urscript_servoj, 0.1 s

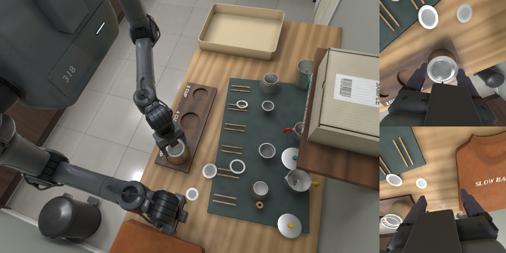R joints -21 1 -2 115 1 -94 0, 312 -242 166, 0 0 -100, 1 -100 0, 86. L joints -9 15 -64 105 30 -81 -1, 201 -6 124, 9 -7 -99, -60 -80 0, 75. Torso joints 717. Base. Camera 474 -265 970, -26 38 -89, 93 34 -13
servoj([-0.3596, 0.0158, -0.0270, 1.9989, 0.0208, -1.6414, 0.0036]) # right
rq_move(22) # right
servoj([-0.1551, 0.2699, -1.1226, 1.8407, 0.5211, -1.4096, -0.0212]) # left
rq_move(52) # left
set_torso([0.717])
set_base([0.000, 0.000, 0.0000])

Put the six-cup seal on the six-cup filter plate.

servoj([-0.3606, 0.0158, -0.0278, 1.9994, 0.0209, -1.6412, 0.0042]) # right
servoj([-0.1673, 0.2791, -1.1200, 1.8431, 0.5211, -1.3973, -0.0228]) # left
rq_move(59) # left
